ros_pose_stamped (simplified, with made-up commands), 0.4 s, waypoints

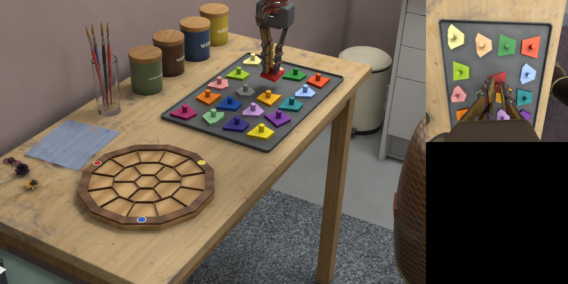R 537 -422 928, 1 -1 -100, -96 27 -1, 12. Base. Camera 339 1233 1721, 18 -83 -53, -98 -21 0
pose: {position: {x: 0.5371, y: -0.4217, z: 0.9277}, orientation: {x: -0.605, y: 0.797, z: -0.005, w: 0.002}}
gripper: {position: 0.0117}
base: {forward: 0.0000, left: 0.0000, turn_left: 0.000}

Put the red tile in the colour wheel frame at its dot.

pose: {position: {x: 0.5830, y: -0.3503, z: 0.9577}, orientation: {x: -0.762, y: 0.647, z: -0.006, w: 0.002}}
gripper: {position: 0.0000}
base: {forward: -0.0002, left: -0.0004, turn_left: 0.000}
